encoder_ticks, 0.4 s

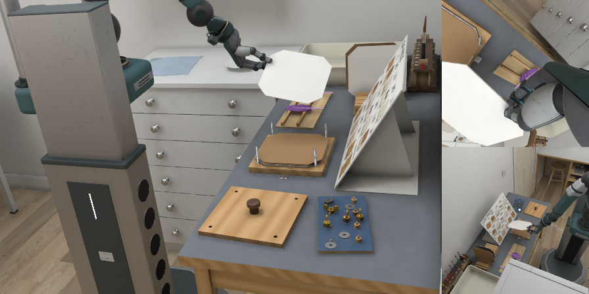R joints 63 13 145 -21 -142, 235 -418 233, 7 -96 -26, 41 27 -87, 0, tips 16 43 122, 20 53 124, 4 54 124. Torso joints 723. Base. Camera -1201 -844 711, 83 35 -44, 33 -94 -12
2766,2198,3697,1807,431,0,16,43,122,20,53,124,4,54,124,723,0,0,2048

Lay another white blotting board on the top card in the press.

2904,2173,3661,2044,257,0,19,72,105,19,32,112,5,44,118,723,0,0,2048
